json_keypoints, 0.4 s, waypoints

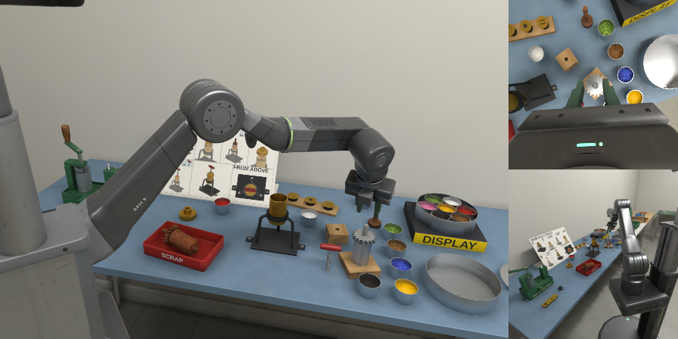R -52 -758 1011, 20 -38 -90, -89 -46 0, 35. Base. Camera -604 -27 1533, 75 -50 -43, -54 -84 3
{"arm": {"points": [-76.0, -712.4, 1119.7, -27.5, -745.5, 1011.5, -75.9, -770.8, 1011.4]}, "base": [0.0, 0.0, 0.000]}

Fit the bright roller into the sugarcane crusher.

{"arm": {"points": [-78.2, -712.2, 1058.5, -29.7, -745.3, 950.3, -78.1, -770.5, 950.1]}, "base": [-0.1, 0.1, 0.000]}
